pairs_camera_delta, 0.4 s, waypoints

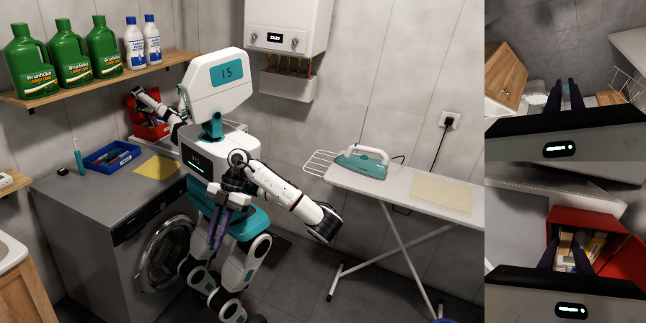R -557 -227 2039, 15 64 75, -88 -27 40, 39. L -84 239 955, -30 95 6, 84 29 -45, 18. Base. Camera 939, 3 -86 -51

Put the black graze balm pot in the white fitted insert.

R: position x=+0 y=-9 z=-5 rotation rx=-0.3 ry=-0.1 rz=+0.1 grip=+5 | L: position x=+0 y=+0 z=+0 | base forward=+0 left=+0 turn_left=+0.0
